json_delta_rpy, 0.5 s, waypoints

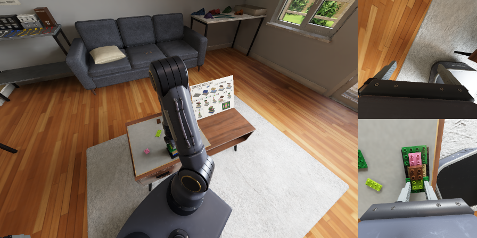R 297 -305 535, 0 0 -100, -94 34 0, 34. L 421 437 597, 0 0 -100, 0 -100 0, 110. Base. Head -49 50. Camera 23 -57 1244, 42 -48 -77, -75 -66 0

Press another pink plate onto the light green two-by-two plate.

{"right": {"position": {"x": 11.5, "y": 10.2, "z": 23.0}, "rotation": {"roll": 0.0, "pitch": 0.2, "yaw": 1.0}, "grip": 0.35}, "left": {"position": {"x": -0.1, "y": 0.0, "z": 0.0}}, "base": {"forward": 0.0, "left": 0.2, "turn_left": 0.0}}
